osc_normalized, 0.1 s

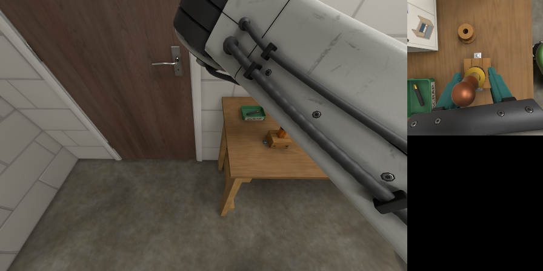R 754 -315 132, -12 -38 -92, -95 30 0, 47. Base. Head -25 50. Camera 512 163 552, 58 -27 -77, -42 -91 0

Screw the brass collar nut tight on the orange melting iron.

[-0.005, 0.000, 0.001, -0.004, 0.004, 0.172, 0.00, 0.000, 0.000, 0.000, 0.000, 0.000]
